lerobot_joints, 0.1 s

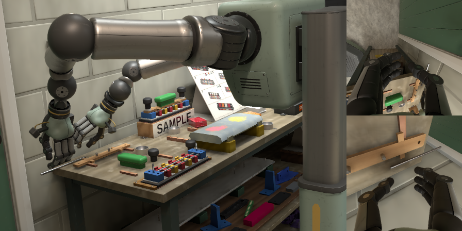R joints 78 5 -95 53 -38 -12 48, 766 82 68, 51 38 -77, 0 90 44, 45, tips 0 -33 145, 23 31 146, 0 30 146, -23 30 147. L joints 111 65 -123 109 -58 -9 -50, 569 375 130, 35 -2 -94, 94 -1 35, 16, tips 0 17 145, 23 -16 146, 0 -16 147, -23 -16 146. Torso joints 787. Base. Camera -563 1248 585, 60 -76 -25, -80 -60 -6
{"right_j1.pos": 77.5, "right_j2.pos": 5.0, "right_j3.pos": -95.0, "right_j4.pos": 52.6, "right_j5.pos": -37.8, "right_j6.pos": -11.6, "right_j7.pos": 47.9, "right_grip.pos": 36, "right_thumb_x.pos": 0.0, "right_thumb_y.pos": -32.8, "right_thumb_z.pos": 145.4, "right_index_x.pos": 23.0, "right_index_y.pos": 30.7, "right_index_z.pos": 146.5, "right_middle_x.pos": 0.0, "right_middle_y.pos": 30.2, "right_middle_z.pos": 146.4, "right_ring_x.pos": -23.0, "right_ring_y.pos": 30.4, "right_ring_z.pos": 146.5, "left_j1.pos": 111.4, "left_j2.pos": 65.1, "left_j3.pos": -123.0, "left_j4.pos": 108.5, "left_j5.pos": -58.2, "left_j6.pos": -8.9, "left_j7.pos": -50.1, "left_grip.pos": 12, "left_thumb_x.pos": 0.0, "left_thumb_y.pos": 17.5, "left_thumb_z.pos": 144.7, "left_index_x.pos": 23.0, "left_index_y.pos": -15.5, "left_index_z.pos": 146.2, "left_middle_x.pos": 0.0, "left_middle_y.pos": -15.9, "left_middle_z.pos": 146.9, "left_ring_x.pos": -23.0, "left_ring_y.pos": -15.5, "left_ring_z.pos": 146.3, "t1.pos": 786.6, "forward.pos": 0.0, "left.pos": 0.0, "turn_left.pos": 0.0}

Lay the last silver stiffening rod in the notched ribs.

{"right_j1.pos": 79.0, "right_j2.pos": 7.1, "right_j3.pos": -93.6, "right_j4.pos": 56.9, "right_j5.pos": -40.1, "right_j6.pos": -13.1, "right_j7.pos": 49.5, "right_grip.pos": 36, "right_thumb_x.pos": 0.0, "right_thumb_y.pos": -32.0, "right_thumb_z.pos": 145.3, "right_index_x.pos": 23.0, "right_index_y.pos": 30.8, "right_index_z.pos": 146.4, "right_middle_x.pos": 0.0, "right_middle_y.pos": 30.7, "right_middle_z.pos": 146.2, "right_ring_x.pos": -23.0, "right_ring_y.pos": 31.0, "right_ring_z.pos": 146.4, "left_j1.pos": 111.3, "left_j2.pos": 65.1, "left_j3.pos": -123.0, "left_j4.pos": 108.4, "left_j5.pos": -58.1, "left_j6.pos": -8.8, "left_j7.pos": -50.2, "left_grip.pos": 13, "left_thumb_x.pos": 0.0, "left_thumb_y.pos": 17.9, "left_thumb_z.pos": 144.8, "left_index_x.pos": 23.0, "left_index_y.pos": -14.8, "left_index_z.pos": 146.1, "left_middle_x.pos": 0.0, "left_middle_y.pos": -15.5, "left_middle_z.pos": 146.8, "left_ring_x.pos": -23.0, "left_ring_y.pos": -15.3, "left_ring_z.pos": 146.3, "t1.pos": 786.4, "forward.pos": -0.1, "left.pos": -0.1, "turn_left.pos": 0.0}
